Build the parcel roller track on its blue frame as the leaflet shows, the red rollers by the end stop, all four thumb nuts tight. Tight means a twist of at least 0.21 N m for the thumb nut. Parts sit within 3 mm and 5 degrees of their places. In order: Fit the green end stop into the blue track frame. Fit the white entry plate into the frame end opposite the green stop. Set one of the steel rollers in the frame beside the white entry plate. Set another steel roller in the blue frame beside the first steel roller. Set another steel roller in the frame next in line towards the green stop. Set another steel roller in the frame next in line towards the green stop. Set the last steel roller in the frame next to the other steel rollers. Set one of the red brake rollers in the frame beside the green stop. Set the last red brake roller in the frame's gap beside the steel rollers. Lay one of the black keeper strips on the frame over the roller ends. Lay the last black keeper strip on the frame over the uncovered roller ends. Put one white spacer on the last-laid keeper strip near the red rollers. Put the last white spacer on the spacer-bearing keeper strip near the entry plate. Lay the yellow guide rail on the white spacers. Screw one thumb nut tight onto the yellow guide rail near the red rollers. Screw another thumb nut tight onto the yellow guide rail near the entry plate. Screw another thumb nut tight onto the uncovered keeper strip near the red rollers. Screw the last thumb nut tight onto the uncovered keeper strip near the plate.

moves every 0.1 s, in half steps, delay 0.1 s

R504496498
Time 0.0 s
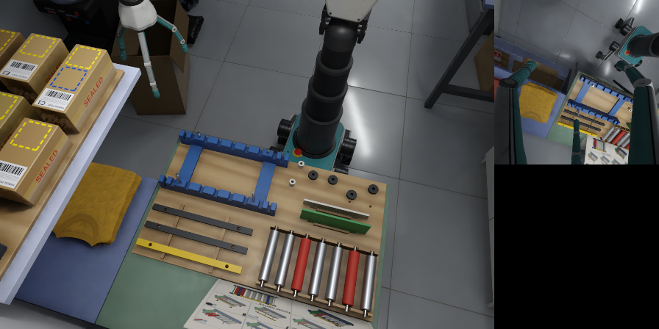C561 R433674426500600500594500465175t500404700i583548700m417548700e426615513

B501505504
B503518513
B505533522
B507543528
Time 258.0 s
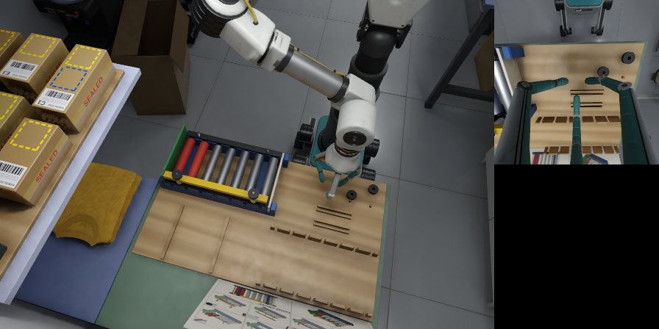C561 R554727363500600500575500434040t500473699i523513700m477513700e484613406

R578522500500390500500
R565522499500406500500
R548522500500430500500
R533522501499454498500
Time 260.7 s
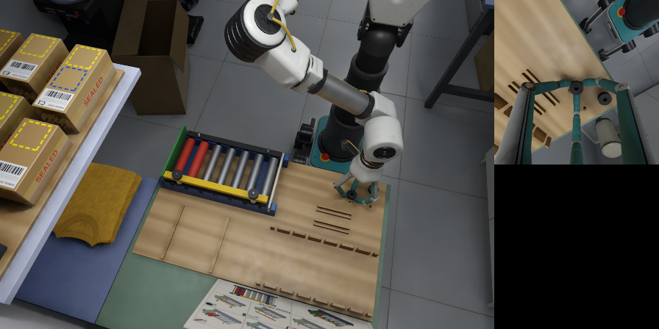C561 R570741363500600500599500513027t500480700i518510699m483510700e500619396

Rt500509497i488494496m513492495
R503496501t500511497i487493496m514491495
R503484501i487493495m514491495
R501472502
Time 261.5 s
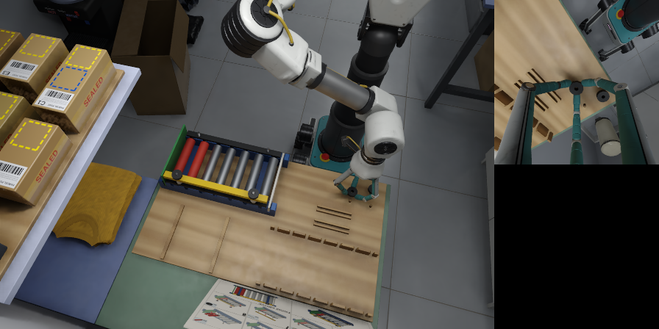C561 R569736364500600500599500514023t500482699i516508698m484509699e498616397

R407464543501468502500
R388466553501462502500e397472581
R375466558501458502500e386480601
R371466560502456499500i486493495m516489494e383504620
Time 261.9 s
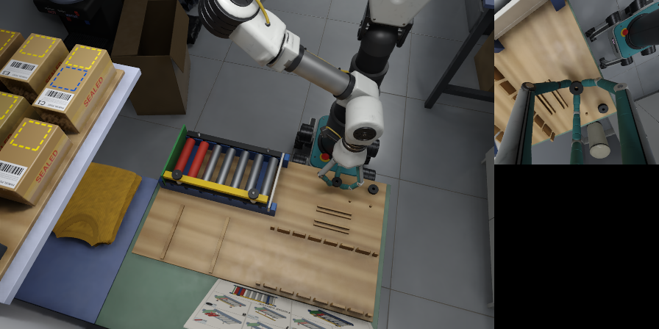C561 R555730370500600500595500530023t500482698i516508698m484509699e485610405

R369466561502456499500e389504630
R369466561501456502500t500512496i485493494m517489493e397512642
R369468561501456502500i484493494m518488493
R372472562501454502500t500513496e420506652
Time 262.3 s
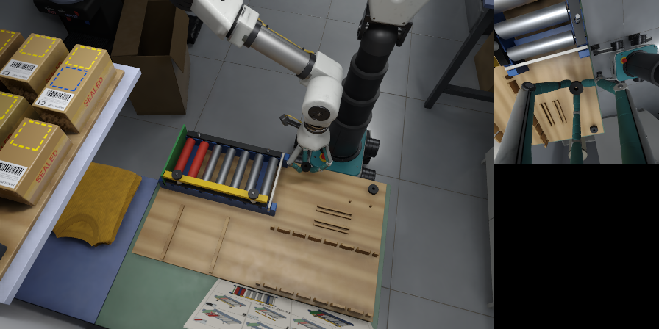C561 R533724379500600500585500553023t500482698i515508698m484509699e466610426

R371478560501454502500m519488492e435508650
R369488561501454502500i484492494
R371494560501456502500t500513496i483492494m520487492e458514649
R369496561501456502500t500514496i483491494e469516649
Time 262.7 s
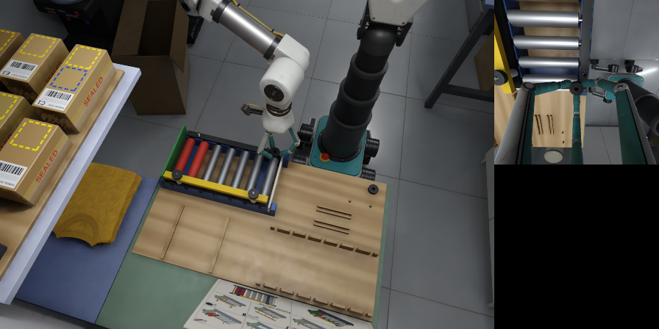C561 R511721389500600500568500573023t500482698i515509698m484509699e454611451

R370498562501456502500e479514643
R369500561501454502500e488506633
R371500560501454502500
R372500557500456500500
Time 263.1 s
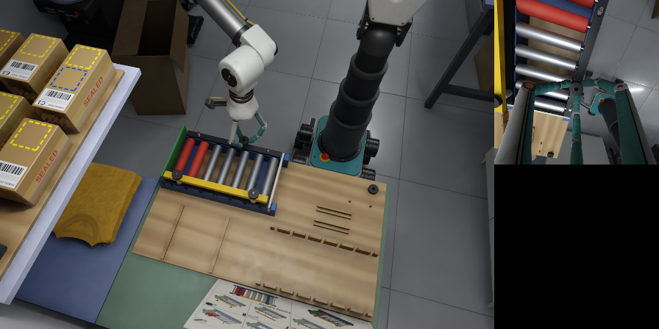C561 R488721399500600500547500588023t500482698i515509698m484509699e450613475

R384500554500460500500
R401502548500466500500
R428502534499474503500
R453502524501482502500
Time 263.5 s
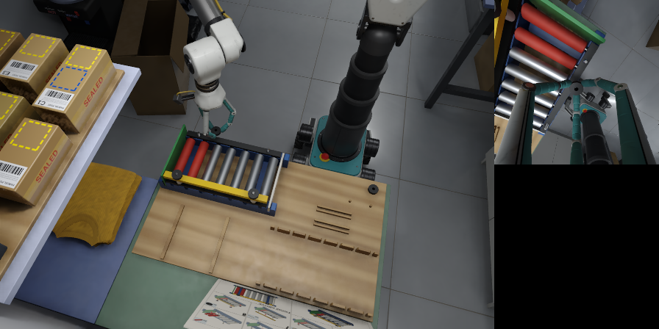C561 R468721408501600500525500597023t500482698i515509698m484509699e450614492

R478500514
R492498506501496502500i482492494m521486491
hold
hold
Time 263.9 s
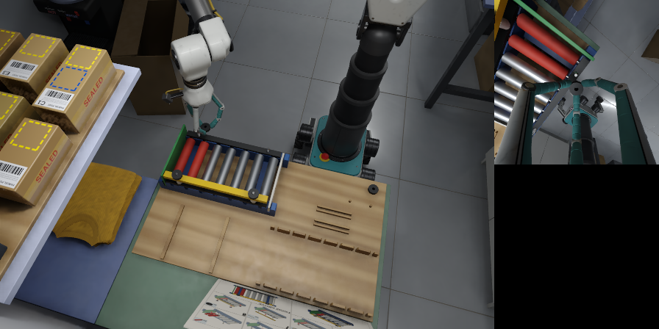C561 R461722411500600500517500598023t500482698i515509698m484509699e451615495

R503496501
hold
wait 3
R495496498499500498500
R484496493500500496500
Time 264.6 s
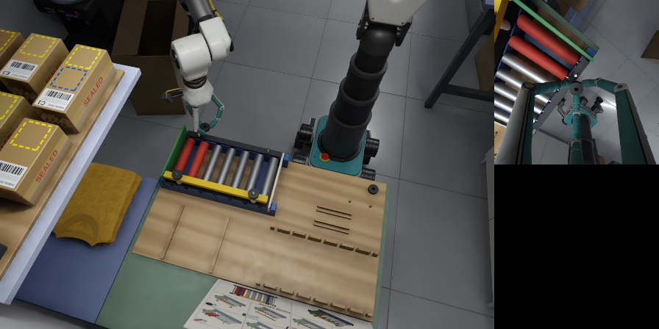C561 R461722411500600500517500599023t500482698i515509698m484509699e451614495

R476496490
R476496488502500495500
R478496489
R484496493500500496500
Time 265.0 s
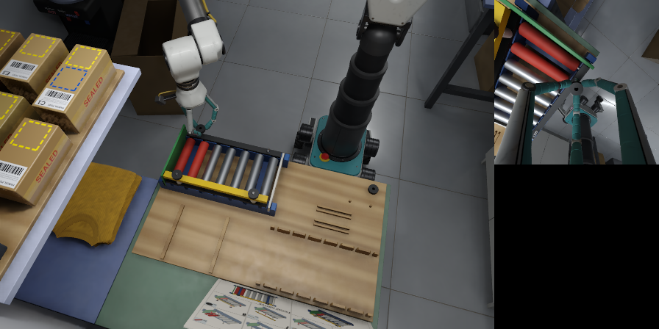C561 R457722409503600501517499599023t500482698i515509698m484509699e450614494

R492498497
R498500501
R503502501
R503504501
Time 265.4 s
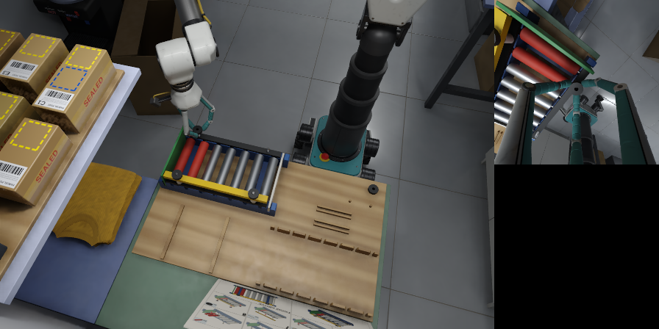C561 R456722408504600501517499599023t500482698i515509698m484509699e450614493

R503506501
R503508501
hold
hold
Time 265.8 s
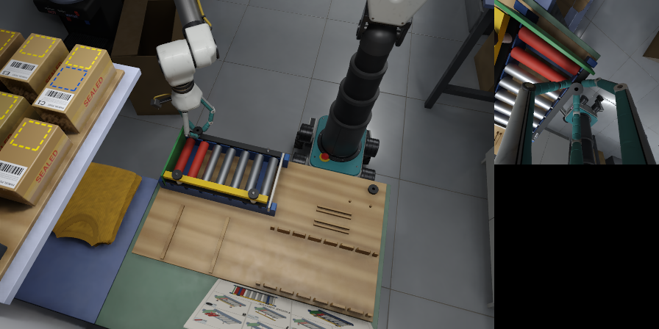C561 R456723408504600501517499599023t500482698i515509698m484509699e450614493

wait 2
R503502501
R503506501
R503508501
R503506501500508500500
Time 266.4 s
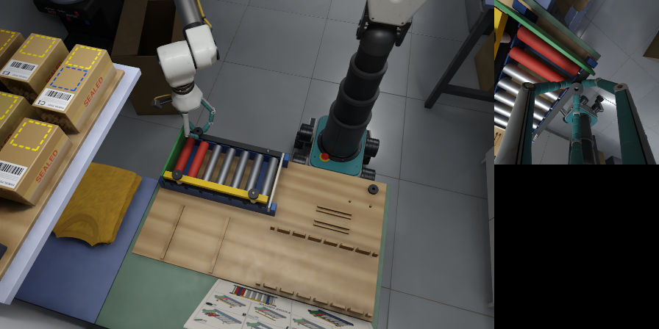C561 R456724408504600501517499599023t500482698i515509698m484509699e450614492

R503502501500548500500
R502500504500592500500
R502496504500628500500
R502496504500642500500
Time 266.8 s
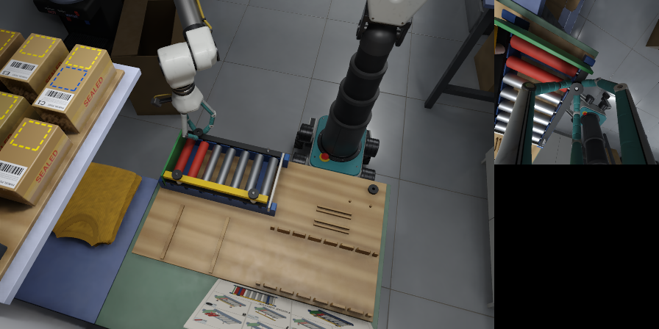C561 R456726408505600500538498592023t500483698i515509699m484510699e450615493

R503496503500648500500
R503496503500648500500
R503496503500648500500
R503498503500648500500
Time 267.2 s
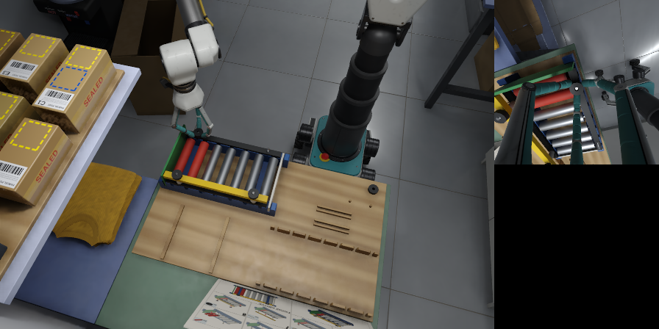C561 R456726409503600497594498534023t500483698i515509699m484510699e451615495

R503498503500650500500
R505496502500650500500
R504498500500650500500t499512496i482492493
R504498500500648500500e498496490
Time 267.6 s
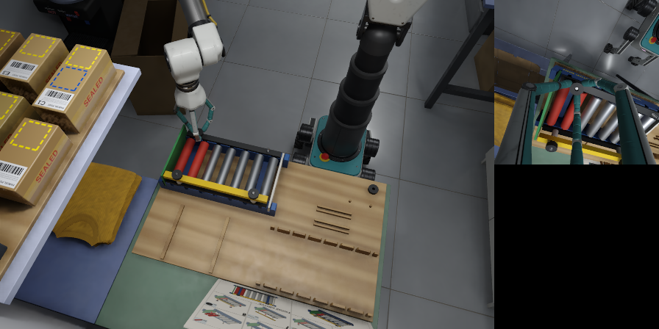C561 R456726409500600496587498451023t500483698i515509699m484510699e451615496

R504498500500648500500
R503496501500640500500
R503496501500602500500
R503496501500556500500t499512496i482493494m522484490
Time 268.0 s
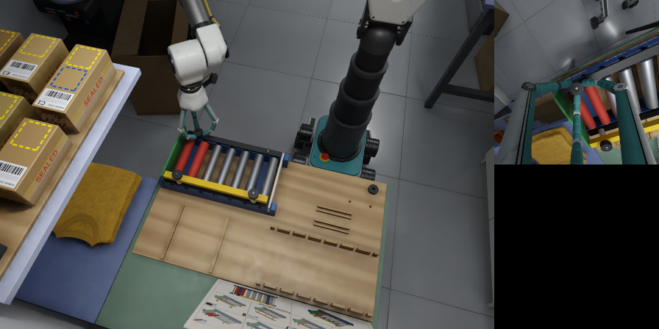C561 R456726409497600498521498402023t500483698i516509699m485510699e450615494

hold
hold
Rt499512496m521485490
hold
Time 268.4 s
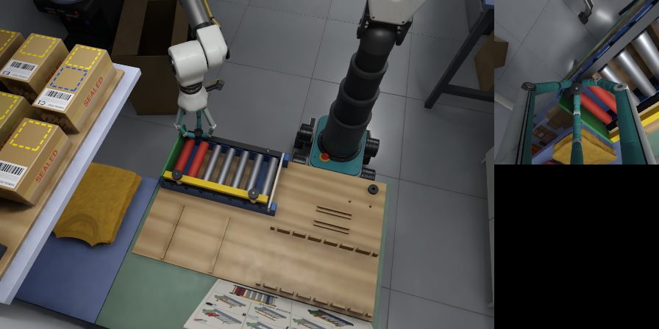C561 R456726409497600499497498400025t500482698i517509699m484511700e450615493

Rt500506498i491497497m511492496
Rt500501500i500500501m500500501
Rt500499500i501500500m499500500
R501498502500498500500t500498500i501501500m499501500
R501498502500472500500t500498500i501501499m498500499
R501496502502426499500t500497500i502501500m498501500
R501494502503386497500m498501500
R502492499505364496500t500499500m498501500
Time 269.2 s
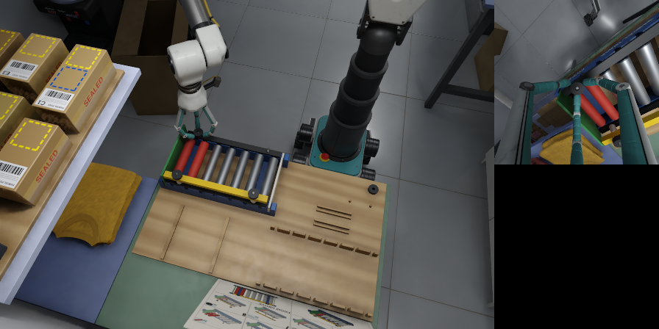C561 R456725409497600498520499402030t500479699i519511699m482512699e450615494

R502492499506356498500t500499500i501501500m498501500
R504494498504352500500t500498501i501501500m498500500
R503496501503352501500i501501500
R503496501500352500500
